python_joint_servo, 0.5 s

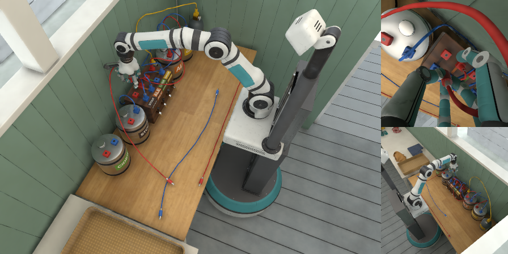R joints -12 34 70 -2 71 117, 706 124 335, 10 -1 -100, -26 -97 -1, 11, tips 0 -11 147, 44 -15 150, 8 14 147, -8 12 147, -46 -15 151. Torso joints 667. Base. Camera 70 860 1395, 20 -48 -86, -93 -38 0
arm.servo_j([-0.203, 0.595, 1.215, -0.036, 1.238, 2.046])
arm.gripper.move(0.011)
arm.move_thumb(0.000, -0.011, 0.147)
arm.move_index(0.044, -0.015, 0.150)
arm.move_middle(0.008, 0.014, 0.147)
arm.move_ring(-0.008, 0.012, 0.147)
arm.move_little(-0.046, -0.015, 0.151)
torso.move(0.667)
base.move(0.000, 0.000, 0.000)

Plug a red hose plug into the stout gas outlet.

arm.servo_j([-0.251, 0.684, 1.301, -0.249, 1.090, 2.268])
arm.gripper.move(0.029)
arm.move_thumb(0.000, 0.027, 0.113)
arm.move_middle(-0.012, -0.016, 0.120)
arm.move_ring(0.012, -0.017, 0.120)
arm.move_little(-0.045, -0.015, 0.151)
